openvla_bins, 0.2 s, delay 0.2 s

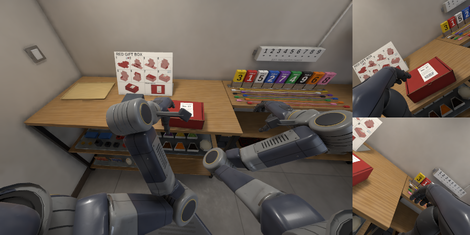R 346 8 490, 3 41 91, 6 -91 40, 75, tips 15 1 124, 21 91 126, 4 92 125, -12 93 121, -27 90 109. L -25 3 463, 18 49 85, -11 87 -48, 96, tips 15 13 123, 22 -106 124, 4 -107 125, -13 -107 122, -27 -101 104. Base. Head 4 46. Camera 1363, 0 -69 -72

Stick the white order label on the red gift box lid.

128 128 128 128 128 128 198 128 128 128 128 128 128 128 128 128 128 128 128 128 128 128 128 128 128 128 128 128 255 128 128 128 128 128 128 128 128 128 128 128 128 128 128 128 128 128 128 128 128
